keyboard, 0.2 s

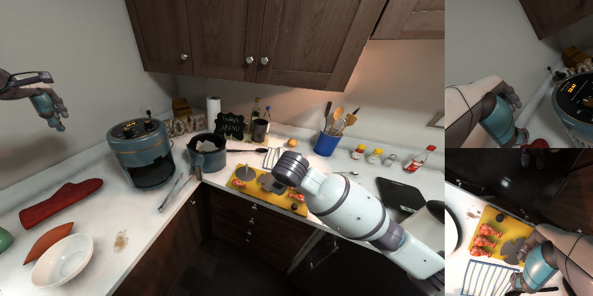R 270 496 471, 42 35 84, -36 91 -20, 18, tips 22 31 153, 23 85 155, 8 54 93. L -549 217 461, -14 97 21, 51 25 -82, 49, tips 22 -23 153, 30 -93 154, 6 -93 154. Base. Head 0 36. Camera 1547, 0 59 81, 100 0 0

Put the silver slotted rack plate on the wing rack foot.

R> a25 f26 s11 k8 q3 l2 L> x1
